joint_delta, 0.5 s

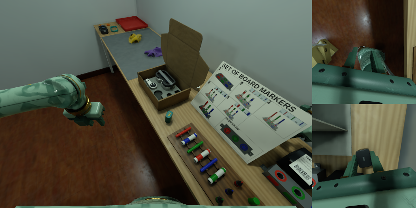R joints 55 74 -80 51 138 -65 -61, 408 -630 66, 23 20 -95, 67 -74 1, 33. L joints 77 59 -84 127 101 -102 100, 396 238 190, 13 0 -99, 1 -100 0, 35. Torso joints 373. Base. Head 0 50. Camera 131 -1 625, 64 0 -77, 0 -100 0

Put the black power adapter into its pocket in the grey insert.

R531670524717490438557467 L500501500500500501499500 B500500500
